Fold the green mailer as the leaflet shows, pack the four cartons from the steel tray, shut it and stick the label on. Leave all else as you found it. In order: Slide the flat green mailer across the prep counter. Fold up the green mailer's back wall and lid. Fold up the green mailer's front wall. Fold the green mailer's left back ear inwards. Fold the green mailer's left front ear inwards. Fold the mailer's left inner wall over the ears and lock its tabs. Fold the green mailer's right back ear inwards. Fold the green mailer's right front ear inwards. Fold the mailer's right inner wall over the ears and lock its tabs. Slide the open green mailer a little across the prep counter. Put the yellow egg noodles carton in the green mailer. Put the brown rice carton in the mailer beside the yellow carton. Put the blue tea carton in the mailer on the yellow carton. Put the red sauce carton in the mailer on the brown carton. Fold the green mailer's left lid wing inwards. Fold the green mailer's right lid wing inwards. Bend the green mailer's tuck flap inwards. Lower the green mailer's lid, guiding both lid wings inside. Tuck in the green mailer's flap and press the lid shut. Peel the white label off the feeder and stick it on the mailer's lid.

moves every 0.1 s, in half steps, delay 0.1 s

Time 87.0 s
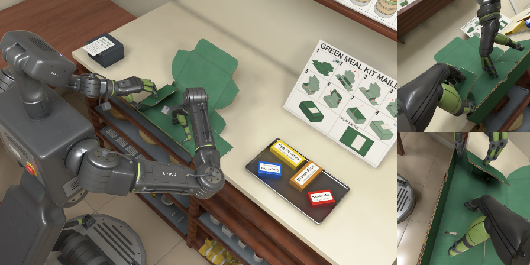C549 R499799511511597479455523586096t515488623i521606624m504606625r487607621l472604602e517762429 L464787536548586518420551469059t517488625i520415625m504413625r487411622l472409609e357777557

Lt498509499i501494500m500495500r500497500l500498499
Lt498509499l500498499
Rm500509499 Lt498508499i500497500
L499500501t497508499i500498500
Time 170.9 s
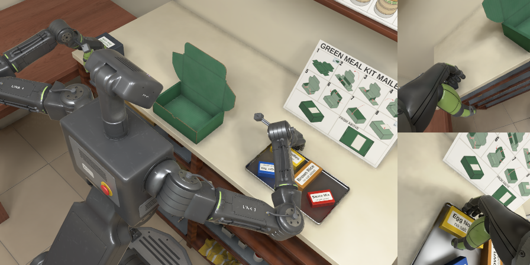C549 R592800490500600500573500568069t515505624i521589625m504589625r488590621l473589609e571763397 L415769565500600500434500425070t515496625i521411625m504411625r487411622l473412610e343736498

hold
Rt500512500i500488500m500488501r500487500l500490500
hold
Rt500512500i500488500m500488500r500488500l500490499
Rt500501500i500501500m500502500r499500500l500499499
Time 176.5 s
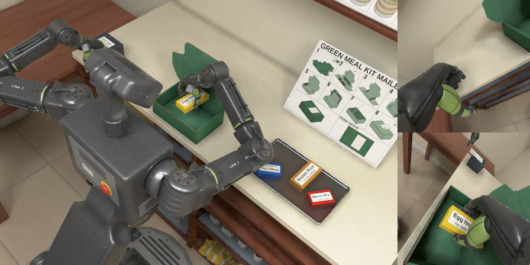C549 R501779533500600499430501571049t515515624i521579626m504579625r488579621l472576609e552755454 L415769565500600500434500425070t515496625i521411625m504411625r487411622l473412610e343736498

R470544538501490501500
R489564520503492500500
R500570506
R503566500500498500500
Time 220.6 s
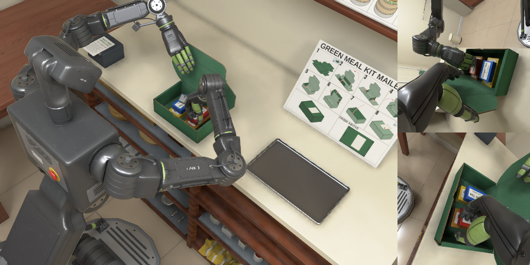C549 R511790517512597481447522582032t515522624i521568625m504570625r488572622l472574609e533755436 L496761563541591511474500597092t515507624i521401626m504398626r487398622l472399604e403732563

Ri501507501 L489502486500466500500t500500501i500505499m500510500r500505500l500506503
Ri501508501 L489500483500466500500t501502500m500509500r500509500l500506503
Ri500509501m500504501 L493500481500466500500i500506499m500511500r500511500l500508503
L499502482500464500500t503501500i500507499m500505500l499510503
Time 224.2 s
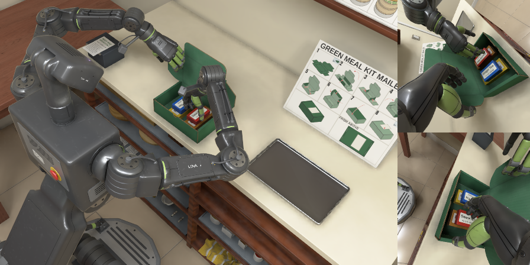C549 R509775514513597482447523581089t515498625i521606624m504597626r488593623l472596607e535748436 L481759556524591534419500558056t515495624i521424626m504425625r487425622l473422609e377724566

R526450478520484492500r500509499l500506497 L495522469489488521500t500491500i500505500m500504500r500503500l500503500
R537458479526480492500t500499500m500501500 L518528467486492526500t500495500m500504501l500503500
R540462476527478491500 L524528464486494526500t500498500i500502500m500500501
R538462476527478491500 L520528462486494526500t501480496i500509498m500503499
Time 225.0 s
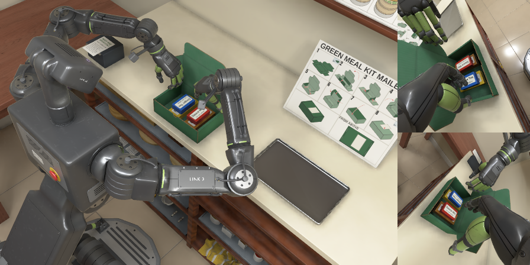C549 R523757507525595520427504569096t515490624i521604625m504604625r487605622l472603603e539747419 L483770542489598518415481549030t515475624i521431625m504428625r488428622l473426609e396723564

R545472499513472496500 L512524486493496513500e536502491
R549476506507466499500 L507520496497498506500
R552478512503464500500 L504518504
R545482521501464499500 L504520507500500500500
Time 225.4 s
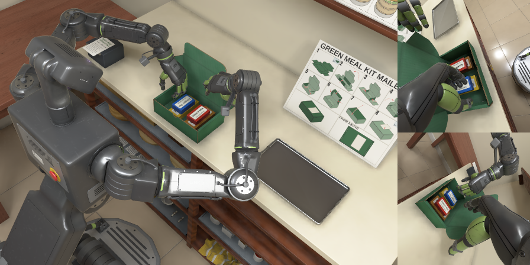C549 R535751507520591537413499549096t515490624i521604625m504604625r487605622l472603603e539745420 L486776538479597512416476548034t515478624i521429625m504428625r488428622l473426609e404725562

R527488538500466497500 L504522507
R504496551499466499500 L504528507
R481504565499470499500 L505534509
R470514564500476497500 L504534507
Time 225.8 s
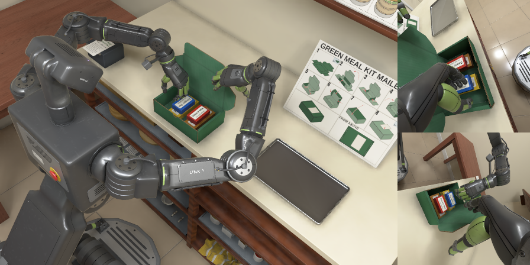C549 R539749514511591541404499527096t515490624i521604625m504604625r487605622l472603603e537741432 L487781540479597512416475548034t515478624i521429625m504428625r488428622l473426609e405727562

R473532544 L500528503
R482546519e496520507 L499520499
R486552508500502500500e499526493 L499520496
R489542505 L500516497
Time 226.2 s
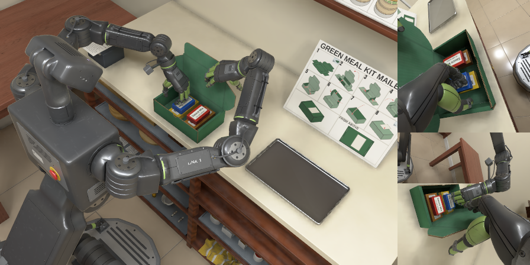C549 R534758525507591541401500517096t515490624i521604625m504604625r487605622l472603603e534744440 L488789541479597512416476548034t515478624i521429625m504428625r488428622l473426609e405731562

R494522503500502500500
R497504503 L496508501i500497501
hold
Li501496502m500498501
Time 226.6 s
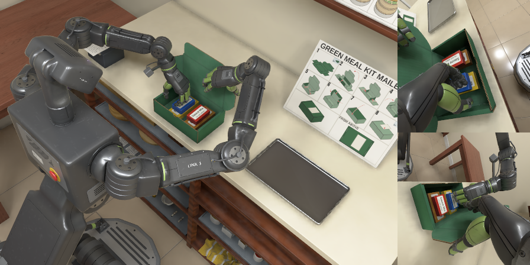C549 R533762526508591541402500518096t515490624i521604625m504604625r487605622l472603603e534745440 L488789541480597512415476548032t515478624i521431624m504430625r488428622l473426609e405732562

Li501495502
Lm500498501
R496496498 Li500494501m500498501
Li500493501
Lm500498501
Li500492501
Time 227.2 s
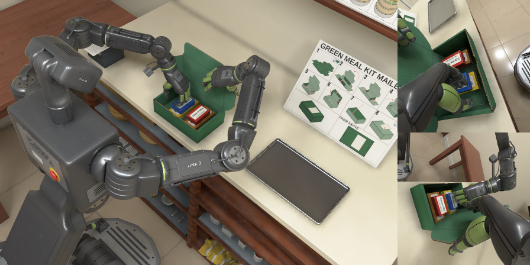C549 R533762526508591541402500518096t515490624i521604625m504604625r487605622l472603603e534745440 L488789541480597512415477548033t515478624i521431625m504429625r488428622l473426609e405732562

Lm500498501
Rt500503501i500497501m500496500r500497500l500497501
R494500497500512500500t500505501i500495501m500495500r500496500l500496502 Li500491502m500498501
R490502493500526500500t500503500i500492500m500492500r500493500l500495503
R488502490500534500500t500499499i500491499r500490500l500496502 Li500491502m500498501
R485500487501534501500t501497499i500495499m500492500r500493500l501495503 Li500490501
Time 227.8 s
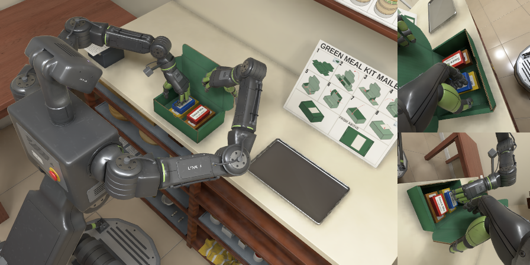C549 R532762524514591539406500533088t514493624i521595625m504597625r488597622l472598606e535748435 L488789541480597512415477548033t515478624i521431626m504428626r488428622l473426609e405732562

R482500490501534501500i500490500m500488500r500489500l501493503
R480500497501536501500t501512502i500498501m500499500r500496500l500495502 Li500490501
R477498505500536500500t502514503i500499501 Li500490501
R474500508500534500500t502518502i500497500m500501500r500498500l499496501 Li500489501
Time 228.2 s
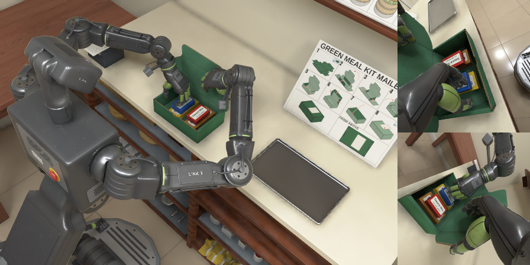C549 R529762523523591536416500554080t513494624i521589626m504590625r488589622l474592608e536750430 L488789541480597512415477548034t515478624i521430625m504428625r488428622l473426609e405732562

R470500515500530500500t502514501
R464500520500528500500t501512500i500495500
R471498519500520500500t501511500i500495500m500496500r500497500l498500499 Li500489501
R484498512t501512500i500494500m500495500r500496500l498500499 Li500489501
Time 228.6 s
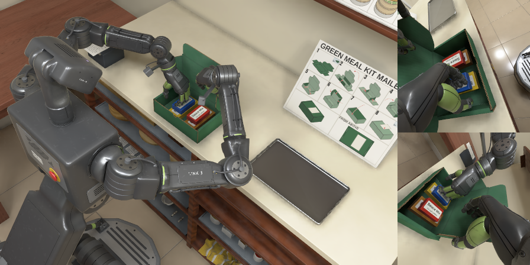C549 R523762526530591529431500572064t514508625i521584626m504589625r488586622l474584610e536750431 L488789541480597512415477548034t515478624i521429625m504428625r488428622l473426609e405732562

R509490489500498500500t502513499i500494499m500494499r500496500l498499499
R531482468t502514498i500493499m500494499r500495500l498498498 Li500489501m500499500
R531482471t502515497i500491499m500491499r500492500l499496498
R515490486500498500500t500487500i500510501m500504501r500506500l500507498
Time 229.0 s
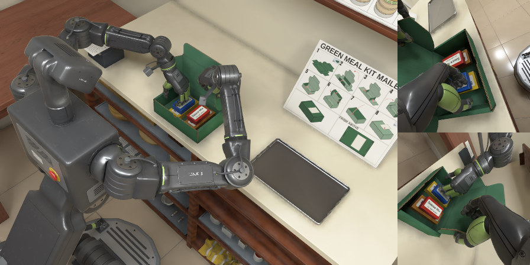C549 R527760522530591530430500572041t515522624i521575625m504581624r488579622l473579610e537749427 L488789541480597512415477548034t515478624i521429625m504428625r488428622l473426609e405732562

Rt499481500l500508499
Rt499478500i500512500l500507500
Rt500487499 Lm500500501
Rt501496500l500502500 Li500489502
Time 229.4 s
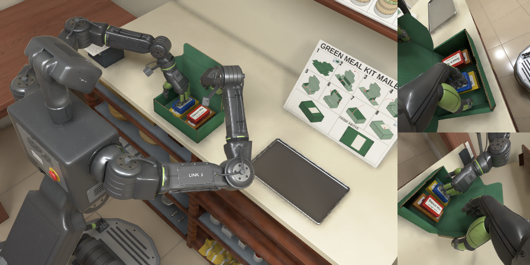C549 R527760522530591530429500571072t514500624i521587625m504587625r488588622l473588609e537749427 L488789541480597512415477548035t515478624i521429625m504428625r488428622l473426609e405732562

Rt501505501 L499498499500500500500
Rt501507501
Rt500507500 Lm500501500
Rt500506500 Li500493500m500501499
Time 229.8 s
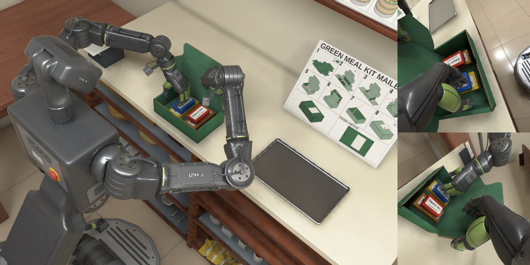C549 R528760522530591529430500571068t515504624i521587625m504587625r488588622l473589609e537749427 L488789541480597511415477548036t515478624i521425626m504428626r488428622l473426609e405732562

Rt500505500
Li500494500
Li500495500
L497506500501500501500i500496500
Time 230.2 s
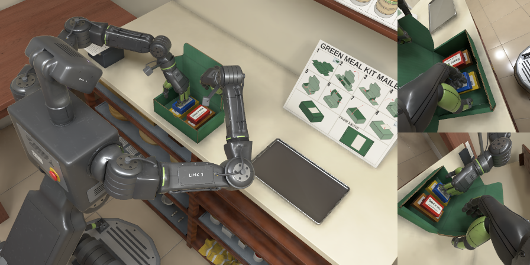C549 R528760522530591529430500571065t515507624i521587625m504587625r488588622l473589609e537749427 L488789541480597511415477548036t515478624i521425626m504429625r488428622l473426609e405732562

R494498500 L496514498503500503500i500497500
L493518498
Rt500501500 Li500497501
hold
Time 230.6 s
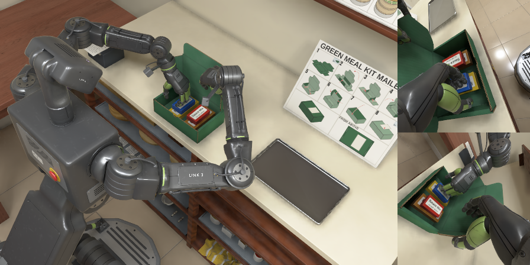C549 R527760522530591530430500571065t515507624i521587625m504587625r488588622l473589609e537749427 L489789540481597512415477548035t515478624i521428625m504429625r488428622l473426609e405732562

hold
Li501496501
hold
R497498503t501500500 Li501496502
Rt500499500
hold
